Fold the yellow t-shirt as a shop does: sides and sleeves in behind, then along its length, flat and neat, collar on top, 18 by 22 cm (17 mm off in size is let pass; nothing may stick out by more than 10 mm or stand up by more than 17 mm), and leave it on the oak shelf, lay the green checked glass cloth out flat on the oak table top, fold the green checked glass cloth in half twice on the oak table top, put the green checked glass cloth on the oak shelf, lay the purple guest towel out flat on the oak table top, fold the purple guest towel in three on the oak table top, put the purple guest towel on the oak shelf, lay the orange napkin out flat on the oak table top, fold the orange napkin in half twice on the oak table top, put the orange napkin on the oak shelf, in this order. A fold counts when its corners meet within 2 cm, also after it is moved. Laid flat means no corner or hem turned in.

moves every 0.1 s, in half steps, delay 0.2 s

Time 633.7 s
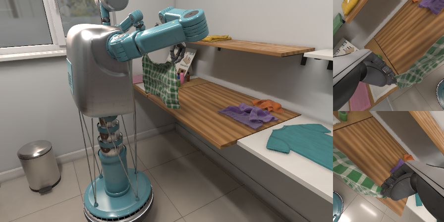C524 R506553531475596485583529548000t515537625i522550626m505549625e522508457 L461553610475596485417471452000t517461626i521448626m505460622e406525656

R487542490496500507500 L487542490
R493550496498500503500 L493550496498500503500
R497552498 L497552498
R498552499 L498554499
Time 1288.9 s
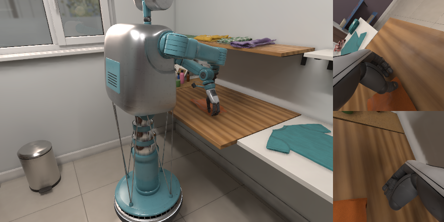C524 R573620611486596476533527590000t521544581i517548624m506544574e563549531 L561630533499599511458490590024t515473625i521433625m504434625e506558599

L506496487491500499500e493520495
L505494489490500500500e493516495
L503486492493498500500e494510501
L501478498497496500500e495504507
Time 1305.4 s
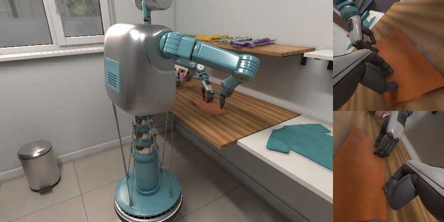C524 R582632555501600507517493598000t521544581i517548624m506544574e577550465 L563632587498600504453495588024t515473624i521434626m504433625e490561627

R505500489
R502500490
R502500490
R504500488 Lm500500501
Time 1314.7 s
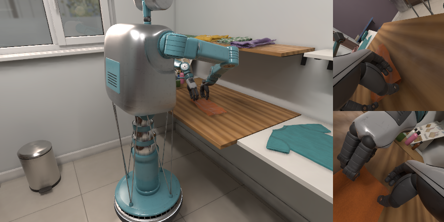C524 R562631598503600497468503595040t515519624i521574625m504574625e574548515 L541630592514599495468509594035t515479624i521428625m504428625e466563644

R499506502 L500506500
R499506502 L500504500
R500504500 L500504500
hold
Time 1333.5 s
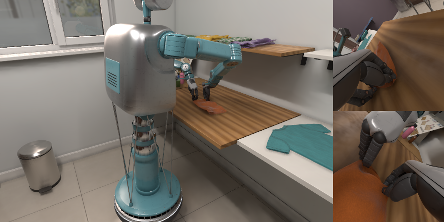C524 R565633593504600498478503597000t516542622i521555623m503557623e576545511 L542631593514599496468509594000t512451622i522453624m504451626e467564643

Rt504530484i500479490m501489495
hold
Ri501478490
hold
R501504498
R501504498t505531483m502489495
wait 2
R501502498i500478489 L500498500
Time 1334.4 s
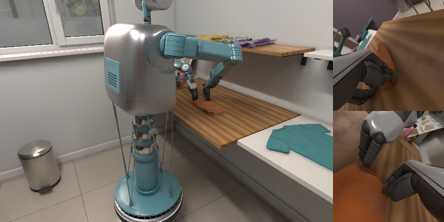C524 R565633593504600498478503597000t515542622i519555624m503556624e576545511 L542631593514599496468509594000t512451622i522453624m504451626e467564643

R501500498500500500500m500489494 L500496500500502500500
R501496498502500501500 L501494498
R501490498503500502500 L502490497501504498500
R501486498503500502500 L501486496501506498500
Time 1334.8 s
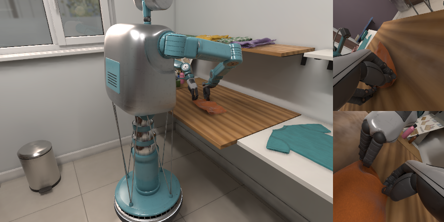C524 R565633593504600498478503597000t516542622i520555624m505555624e576544511 L542631593514599496468509594000t512451622i522453624m504451626e467564643

R501484498503500502500 L501484496500506500500
R501482498505500503500t504531483 L502484494500506500500e508488503
R501482498504500505500m501492496 L502484494500506497500e508488503
R501484498504500505500 L501486496
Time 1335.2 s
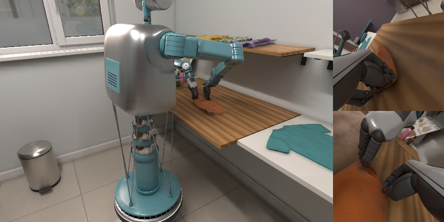C524 R565630592502600500478500597000t516542622i521555624m504552623e577544509 L542628593515599496472509596000t512451622i522453624m504451626e468563643

R501486498 L500488497500504500500
R500492497502500501500 L500492497
R500494500502500501500 L501496498500502500500
R500498500
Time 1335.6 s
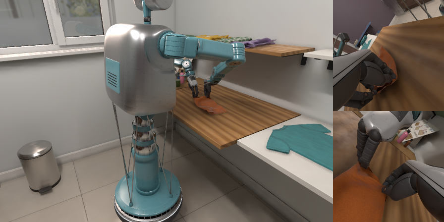C524 R565627592500600503478497597000t517542622i521555624m505552623e578543506 L542625591516599495475509596000t512451622i522453624m504451626e469560644

hold
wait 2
R501498498 L501498496
R502496497 L502496494
R502492494502500501500 L504490491
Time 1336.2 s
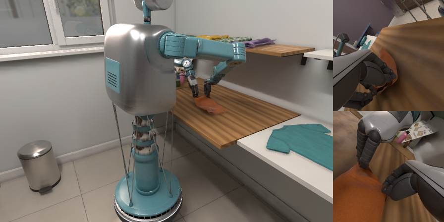C524 R565626592499600503478496597000t517542622i521555624m505552623e578543506 L543625591516599495476509597000t512451622i522453624m504451626e469560644

R504488491502498501500 L506486485502498501500
R505484489500498503500 L509482480
R505482486500498503500 L510480478503498500500
R507482486502498504500 L509480480503498500500
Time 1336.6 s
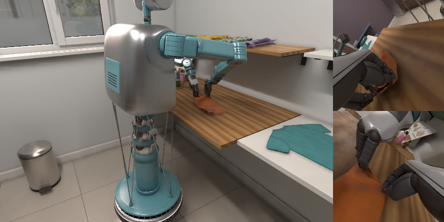C524 R566624591499600504477496597000t517542622i521555624m505552623e579542504 L543623589515599495476508597000t512451622i522453624m504451626e470559644

R506482487 L509480477502498501500
R506484485502496501500 L509480477502498501500
R506482485502496501500 L509480477502498501500
R507484483502498504500e505492479 L510482475503498500500
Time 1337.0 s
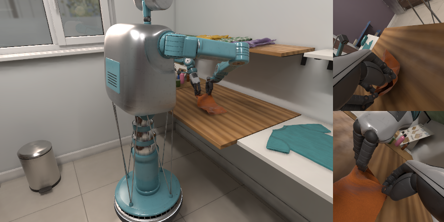C524 R567620588496600505476494597000t517542622i521555624m505552623e580541499 L545618585515599497474507596000t512451622i522453624m504451626e474557643

R508486481502498504500e504494476 L509486472504498501500
R508490479503498502500 L509490472503498502500
R507494476503498502500 L511490471503498502500
R508492474503496502500 L511492471504496501500
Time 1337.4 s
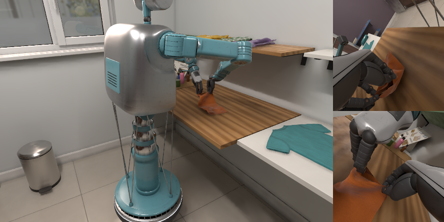C524 R568617584494600507474492596000t517542622i521555624m505552623e581540494 L547615579515599500472504596000t512451622i522453624m504451626e478555641

R511492474503496502500 L511492471504498501500
R509494472503498502500 L511492471504498501500e527486485
R508494474503498502500 L509492470506498502500
R510492475503498502500 L509492470506498502500
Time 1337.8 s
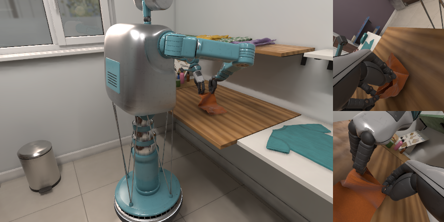C524 R570615579493599509472489595000t517542622i521555624m505552623e582541487 L550613573514599503471501596000t512451622i522453624m504451626e483554638

R510492475503498502500 L509494470504496501500
R508496474503498502500 L511496471504496501500
R508498474506496502500 L512496469503498502500
R508500474 L511500471505498503500
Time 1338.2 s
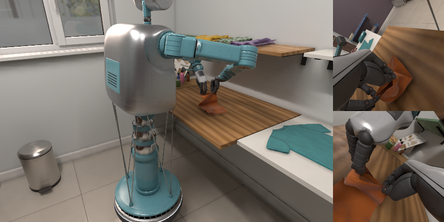C524 R572614574491599511471486595000t517542622i521555624m505552623e582542480 L552611567512599507469497595000t512451622i522453624m504451626e489551634

R508504474503498502500 L511504471506498502500
R506508477503498502500 L509508470506498502500
R508510479504496501500 L509512470505498503500
R509510477506496502500 L509512472505498503500
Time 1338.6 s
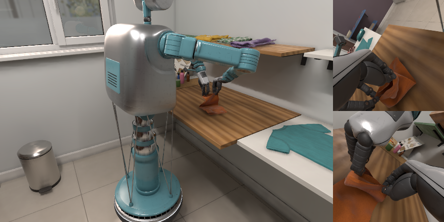C524 R574613568490598515469483594000t517542622i521555624m505552623e581545474 L554611561510599511467493594000t512451622i522453624m504451626e494550629

R507510476 L509512472506498502500
R507510476503498502500 L509510470506498502500
R508508479504498501500 L509510470505498503500
R509512477506498502500 L509512472507498505500
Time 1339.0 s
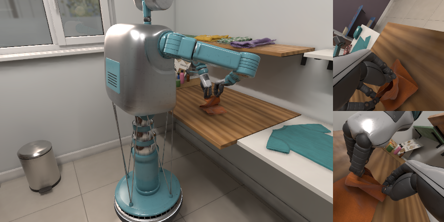C524 R575616563488598518467479592000t517542622i521555624m505552623e579548469 L556614555508598515466488593000t512451622i522453624m504451626e499551622

R509512477e493508483 L509514472508498503500
R506516477503498502500e495506487 L508516474506500502500e511520464
R507516480504498501500 L510518475505500503500e504534463
R507520480504500501500 L509522477505500503500e503534461
